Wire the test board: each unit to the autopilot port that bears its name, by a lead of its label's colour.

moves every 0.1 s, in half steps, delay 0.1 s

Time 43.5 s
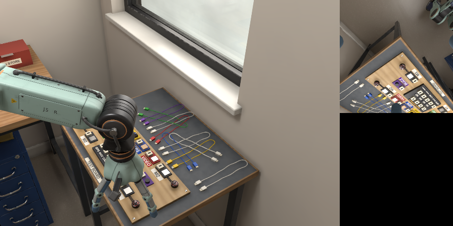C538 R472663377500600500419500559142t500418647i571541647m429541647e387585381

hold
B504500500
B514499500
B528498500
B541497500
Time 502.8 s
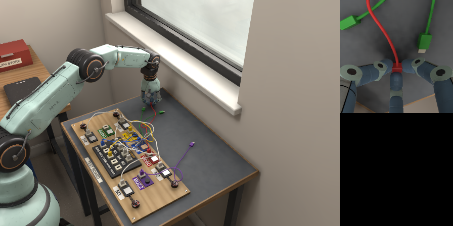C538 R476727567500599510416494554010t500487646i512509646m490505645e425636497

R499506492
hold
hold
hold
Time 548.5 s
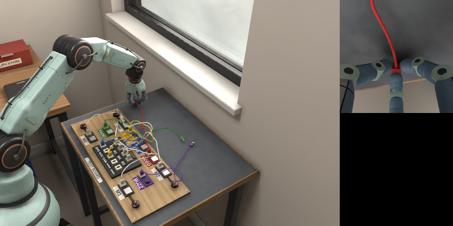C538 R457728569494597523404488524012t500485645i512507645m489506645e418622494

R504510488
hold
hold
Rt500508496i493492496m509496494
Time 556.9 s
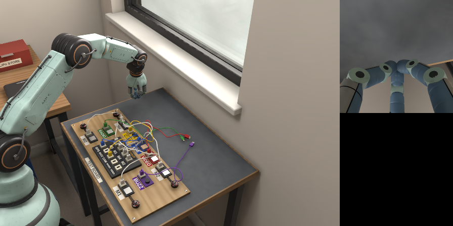C538 R457722571494597523404488524000t500493647i508504647m495504647e417622494

R496526495500500500500
R501518491m505497497
R503518486t500504497
R505514485
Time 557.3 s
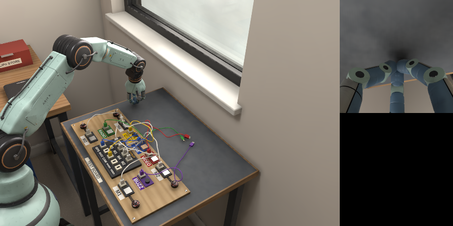C538 R457727570494597523404488524000t500493647i508504647m495504647e417622494

R505510490
R502506493
Rm504497497
hold
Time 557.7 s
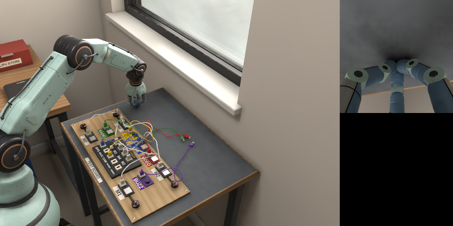C538 R458729568494597523404488524000t500492647i508504647m495504647e418622494

hold
Rt500502499i497498498m502498498
Rt500495499i504502499m495502499
R500502500t500486500i510506500m487507500
Rt500485500i512507500m485508500
Rm489506501
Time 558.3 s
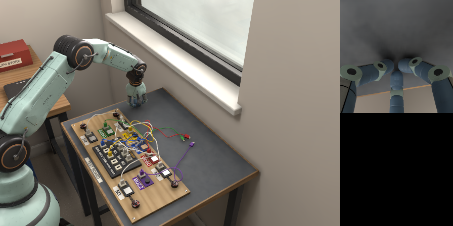C538 R458729568494597523404488524013t500485646i513507646m488508646e418622494

R500500500t500492501i507504501
R501494502i504503501
R499488503
R498490501t500502499i497499498m504498498
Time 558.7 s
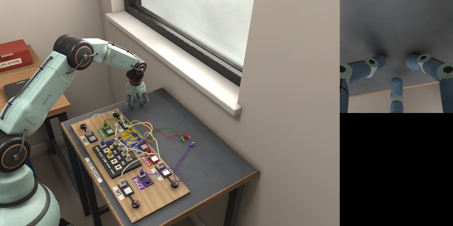C538 R458728568494597523404488524032t500475646i521511647m480512647e418622493

R500496500t500507497i491495496m509495496
Rt500501499i498499499m502498499
Rt500503500i496498499m504497499
R500496500t500500502i501500502m498500502
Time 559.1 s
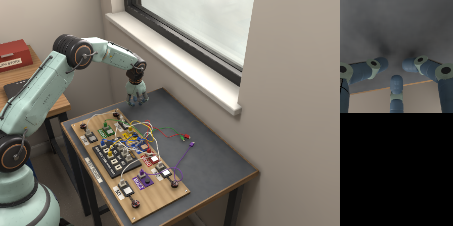C538 R458727568494597523404488524022t500478645i516509645m485509645e418622493

R505476496497504499500t500501502i500500502
R511456489496510500500t500498501i503502502
R526446477487528499500t500503499i496498499m504498499
R542444465478548498500t500501500i500501500m500501500
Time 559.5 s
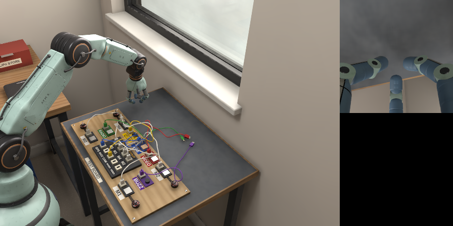C538 R460721566495598521405489531023t500479647i517510646m484509646e417619492

R554456456472556500500t500504498i495497498m504498498
R562470449473556502500t500507497i492495496m507496496
R566480443480556503500t500509496i489493494m511494494
R564484442490556502500i492495496m508495496
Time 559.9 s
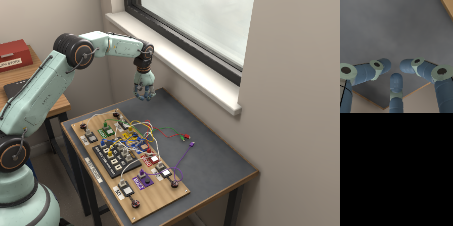C538 R472712556500600503426498567009t500485644i510506644m490506643e419620491

R565490439496558500500t500495503i508505504m492505504
R565494439500558500500i509506505m490506505
R564500437500556500500
R564500437500556500500
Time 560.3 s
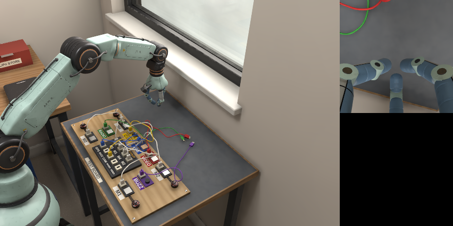C538 R487710542500600500462500593017t500483646i514508646m486508645e426621486

R564502437500556500500
R561504436499556498500
R561506434500556496500
R559508435502556493500
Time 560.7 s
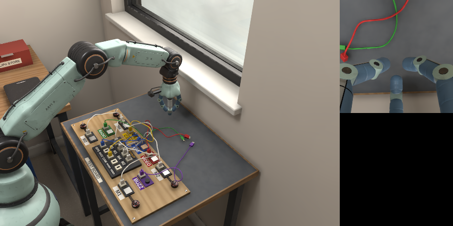C538 R502711526501600501510499599020t500482646i516509646m484509646e434622478

R559514435502556493500
R557520436501554491500
R551526442500542494500
R541532450500528496500
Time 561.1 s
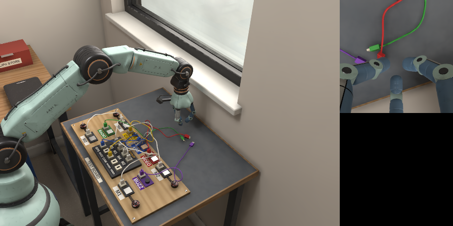C538 R514714514506600500545497589021t500482646i516509646m484509646e438623474

R529532468500514496500
R513528484499504498500
R503516497
R500504500
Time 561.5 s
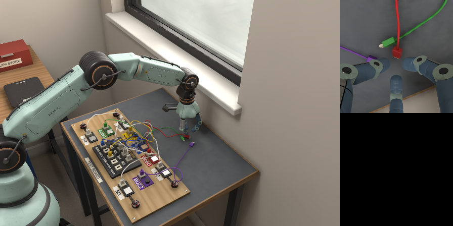C538 R519720508508600500553496585021t500482646i516509646m484509646e442627471

hold
hold
R503506501t500498500i502501500m499501500
R504514500499500498500
R504524499500502496500
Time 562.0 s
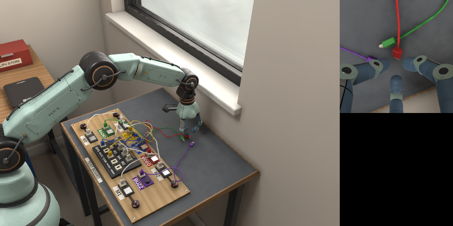C538 R519721508508600500553496585021t500481646i516509647m484509646e442627471

R504532499500502496500
R500530500499502496500
R496522501499502496500
R492510501
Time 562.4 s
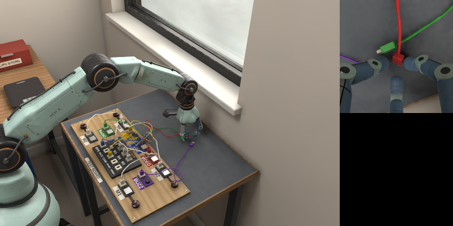C538 R520727508510599499554495584024t500480646i517510646m483510646e443629472

R489502498
R489500500
R490500502
R494500500
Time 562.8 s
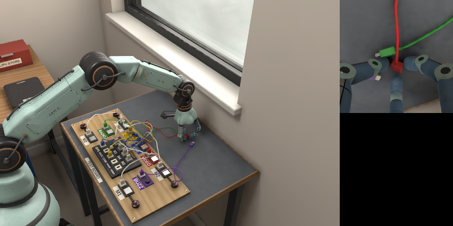C538 R518728508512599499554495584024t500480646i518510647m483510646e441627472

hold
hold
hold
R499500498513504500500
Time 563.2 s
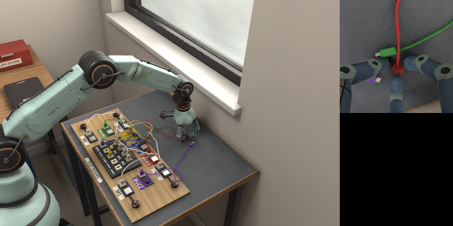C538 R517728508512599499554495584024t500480646i518510647m483510646e441627473

R500500496525510497500
R502498493529512498500
R500500494527510498500
R501500497516506498500
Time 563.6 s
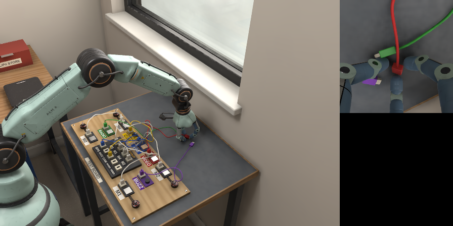C538 R517728508513598513559482579024t500480646i518510647m483510646e441623469

R500500500
hold
hold
hold
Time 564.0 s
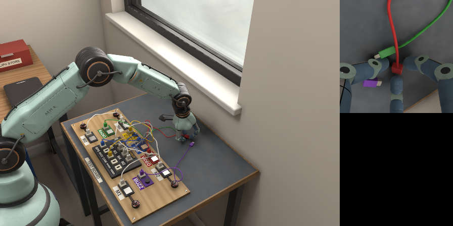C538 R517728507514597519561476576024t500480646i518510647m483510646e441621467

Rt500503500i497498500m502498500
Rt500504500i496498500m504498500
Rt500504500i496498500
Rt500504500i496498500m504498500
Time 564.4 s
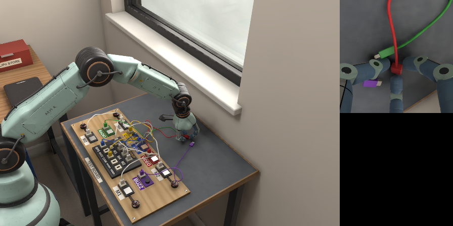C538 R517728507514597519561476576018t500483646i515509647m485509646e441621467

Rt500499500i499500500m500499500
Rt500503499i494497497m504497498
Rt500507497i490494494m509495495
Rt500510495i488492492m512494493
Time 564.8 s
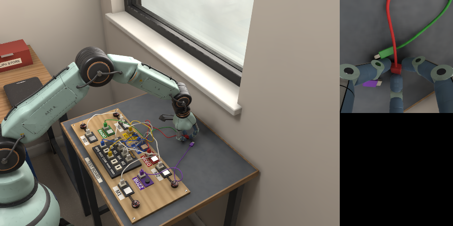C538 R517728507514597519560476576016t500483647i514508647m486508647e441621467

Rm509495495
Ri490492494m507497497
hold
Ri491491495
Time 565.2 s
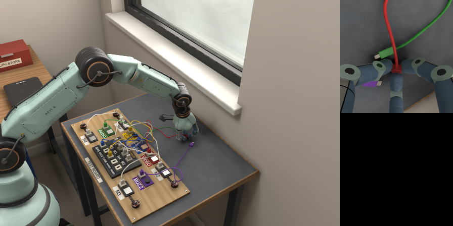C538 R517728507514597519560476576011t500486645i512508645m490506645e441621467

Rt500507497i490490494
R500496500
R500488500
R500480500
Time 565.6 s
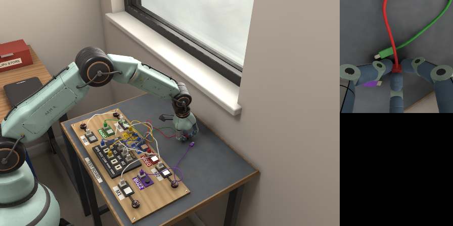C538 R517728507514597519560476576011t500486645i513508646m490506645e440621467

R500474500
R500474500
R500480500
R500488500i490490493
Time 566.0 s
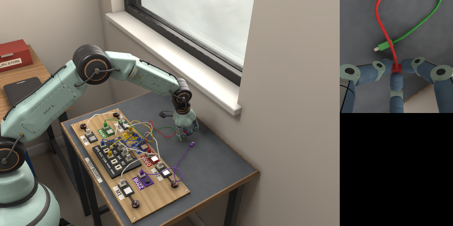C538 R517723507514597519560476576011t500486645i513508646m490506645e439618466

hold
hold
R499488509
R498476518498498501500t500508496i489489493
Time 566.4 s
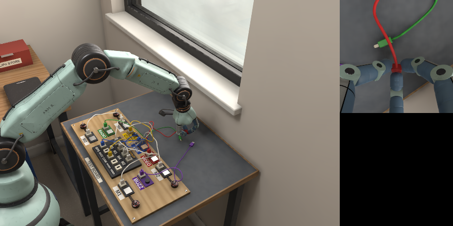C538 R517721507514597519560476576011t500486645i513508646m491506645e439618466

R494466530493484505500i489488492
R490458540488470509500
R486458548482460509500
R481462552479454508500t501509495
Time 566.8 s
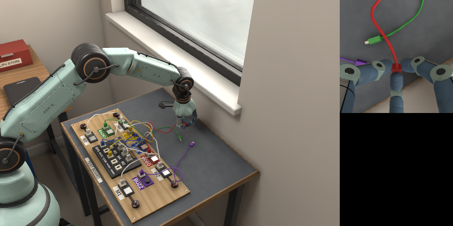C538 R515714513509598516552482584011t500486645i513507646m491506645e438619469

R476470556479452508500
R472474556481450505500
R469480554488452502500
R467482553496452501500
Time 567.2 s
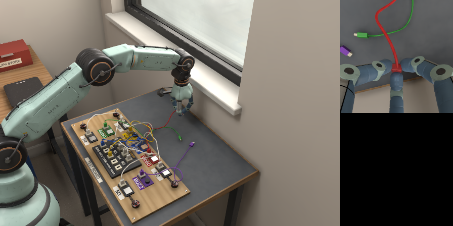C538 R510707525501600502519498598011t500486645i513507646m491506645e438627477

R462486553498452501500
R462490553500452500500t501509496m505498497
R460492552500454500500
R460494552500454500500
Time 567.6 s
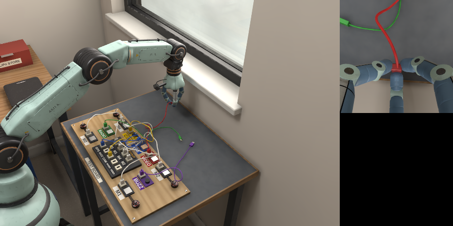C538 R502704536500600500482500598011t500486645i513507646m491506645e435629483

R457496550503452501500
R456498549501452502500
R453498545500454500500t501509496m504498498
R450502544502454499500
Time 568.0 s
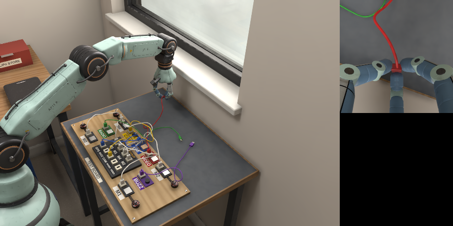C538 R492703547500600500448500585011t500486645i513507646m491506645e430629488

R450504542510452498500
R451506540520452497500
R449508534526454496500
R446512533532452499500
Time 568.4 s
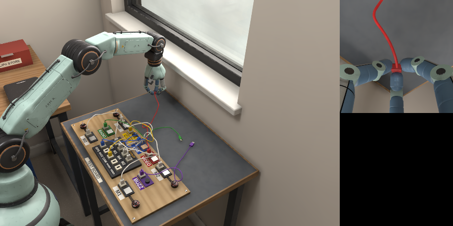C538 R481704557501600507421496561011t500486645i513507646m491506645e424623489

R445516529533452503500t501510495i488488491m503498498
R446522527529458504500
R441534524518474504500t501509495
R436548522t501509496i489488492
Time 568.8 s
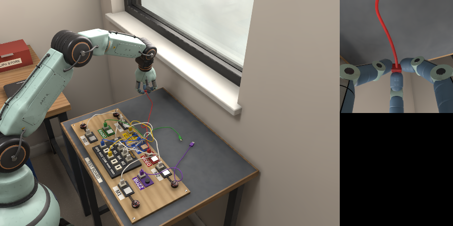C538 R469707564494595529405485528011t500486645i513507646m491506645e420615486

R450558515
R470560505
R487548499t501509496m502498499
R494532496t501509495i488488491
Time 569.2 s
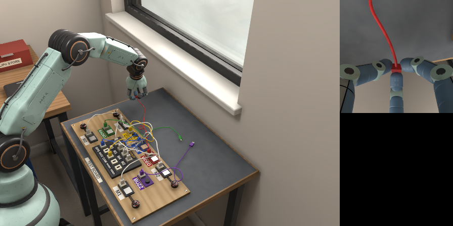C538 R458720567491595531404484523011t500486645i513507646m491506645e417617489

Rt501509495
R502502499t501509496
R502500499
hold
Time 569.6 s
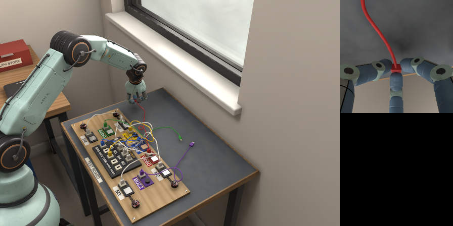C538 R457723567491595532404484523011t500486645i513507646m490505645e418617490

R500502500
R500512500t501510496
R500524500
R500526500t501509496
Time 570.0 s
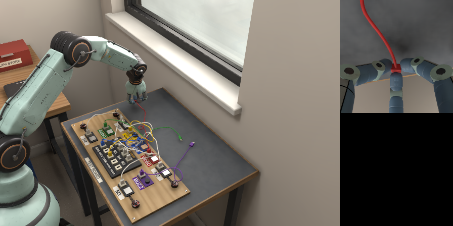C538 R458725567491594532404484523011t500485646i513507646m490505645e418619490

R500522500
hold
R500502500t501509495
hold
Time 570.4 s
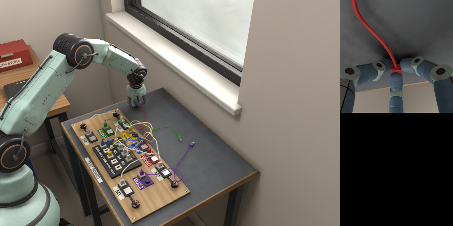C538 R458729567491595532404483523011t500485646i513507646m490506645e419620491

hold
Rt501505498i494494496m501499499
Rt500500501i499500500m500501500
Rt500498500i502501500m498501500
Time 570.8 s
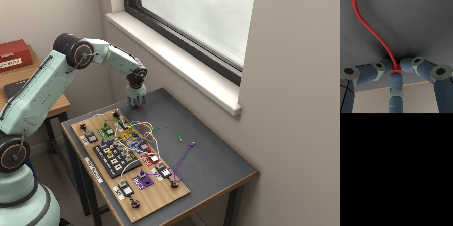C538 R458729567491595532404483523011t500485645i513507646m490505645e419620491

Rt500496500i504502500m496502500
Rt500494500i505502500m493504501
Rt500494500i505503500m493504501
Rt500497500i503502500
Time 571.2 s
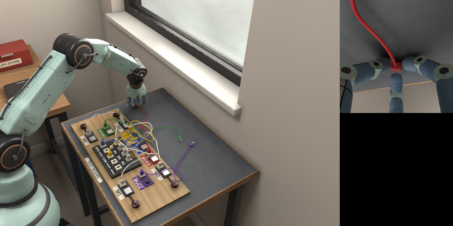C538 R458729567491595532404484523020t500481646i517509646m487508645e419620491

Rm497502501
Rm498501501
Rt500499501i500500501
hold
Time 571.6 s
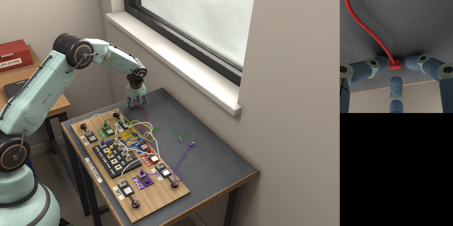C538 R458729567491595532404484523028t500478646i519511646m481511646e419620491

hold
R500494500
R500486500i500501500
R500476500
R500468500
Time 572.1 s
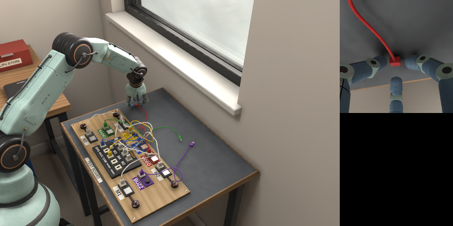C538 R458725567491595532404484523029t500477647i519511647m481511646e418618490

R500472500
R500486500
hold
hold
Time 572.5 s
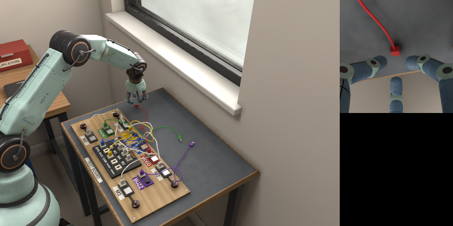C538 R458722567491595532404484523029t500477647i519512647m481511646e417617489

R505484502t500502500i499499500m501500500
R512466504500502500500t500504498i495497498m505498498
R525452497495512498500t500504500i497498500m503498500
R537446490489524498500t500503499i496497498m504498499
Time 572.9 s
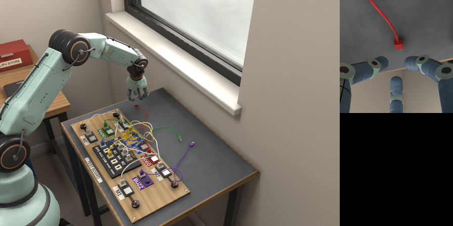C538 R460717567492595531405484525023t500480646i517510646m483510646e417616489

R540454487482540498500t500501501i500500501m500500501
R539468485478552500500t500502499i496498499m503498499
R539478483477556502500t500499501i501501501m499500501
R539482479477556502500t500500501
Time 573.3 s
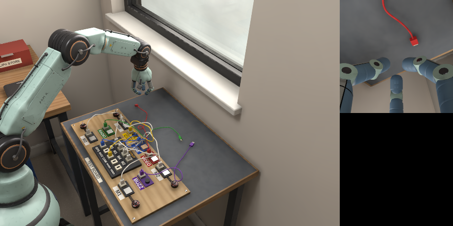C538 R468708564501598519418490556018t500482646i514509646m486508646e417615488

R540486476476558505500t500499501i502501501
R540486474478558508500
R539490473486558508500
R540492470493558505500
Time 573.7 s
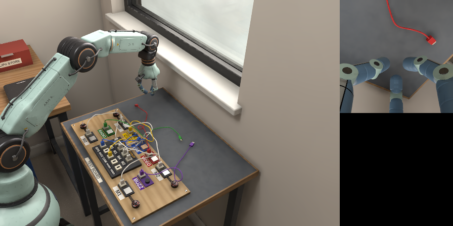C538 R477704558501600502450499586021t500481647i516510647m484509647e421623491

R539494468498558501500
R537496467500558500500
R535496468500556500500
R536498465500556500500
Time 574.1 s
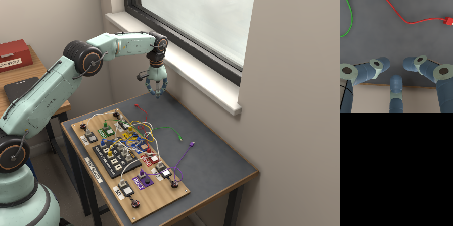C538 R486703551500600500492500600021t500481647i516510647m484509647e426626490

R535500463500556500500
R533500464500558500500
R531500463500558500500
R530502461500558500500
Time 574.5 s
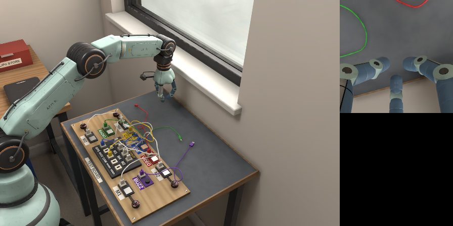C538 R494703542500600500541500591021t500481647i516510647m484509647e430625485

R530504461500556500500
R529506459498556501500
R527508458498556501500
R525510459499556498500
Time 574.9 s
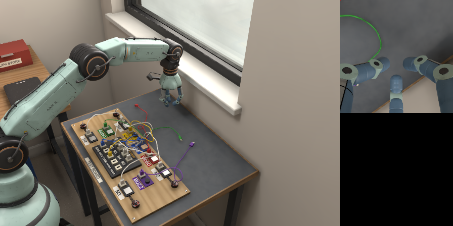C538 R500704534499600500572500570021t500481647i516510647m484509647e433625482

R522510457499556498500
R521510458499558498500
R521512458497558497500
R518514457496556495500
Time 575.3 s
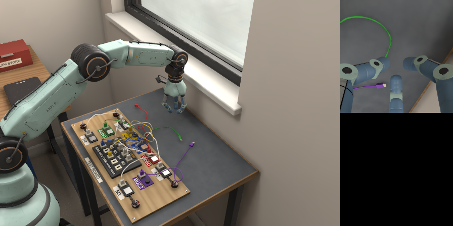C538 R505706525501600499595500532021t500481647i516510647m484509647e435623478

R515518456494556496500
R514520458495556498500
R512524459495558498500
R510528458495554498500
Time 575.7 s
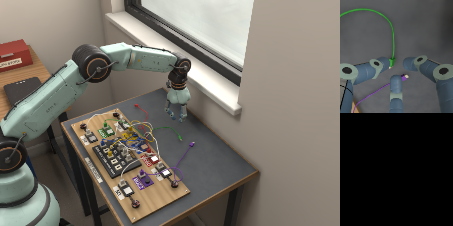C538 R509710515502600495599498489021t500481647i516510647m484509647e437623475

R507540457497538499500
R506548459497522499500
R507542472
R502532489
